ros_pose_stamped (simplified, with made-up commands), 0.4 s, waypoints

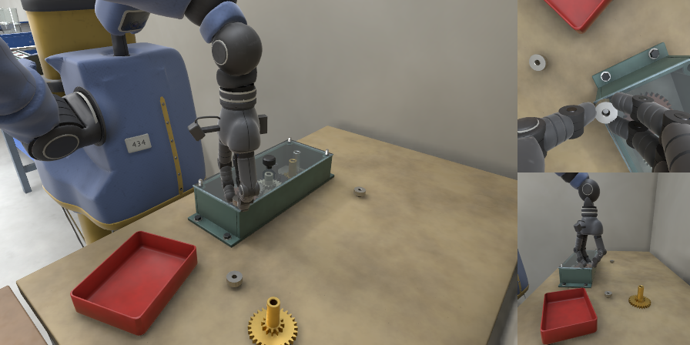R 597 -101 922, 0 0 -100, -87 48 0, 15, tips 0 -20 176, 15 18 178, -15 17 177. Base. Camera 1000 -501 1283, -58 65 -48, 74 67 0
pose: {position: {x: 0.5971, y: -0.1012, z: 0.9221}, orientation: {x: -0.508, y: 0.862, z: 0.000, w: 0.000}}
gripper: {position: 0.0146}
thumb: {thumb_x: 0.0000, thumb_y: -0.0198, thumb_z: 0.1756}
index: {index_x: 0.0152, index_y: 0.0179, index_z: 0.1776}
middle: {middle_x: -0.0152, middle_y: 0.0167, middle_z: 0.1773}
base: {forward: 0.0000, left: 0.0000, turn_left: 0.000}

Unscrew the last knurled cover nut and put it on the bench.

pose: {position: {x: 0.5971, y: -0.0998, z: 0.9238}, orientation: {x: -0.806, y: 0.592, z: 0.002, w: -0.001}}
gripper: {position: 0.0006}
thumb: {thumb_x: 0.0000, thumb_y: 0.0079, thumb_z: 0.1618}
index: {index_x: 0.0152, index_y: -0.0043, index_z: 0.1681}
middle: {middle_x: -0.0152, middle_y: -0.0045, middle_z: 0.1680}
base: {forward: 0.0001, left: -0.0001, turn_left: 0.000}
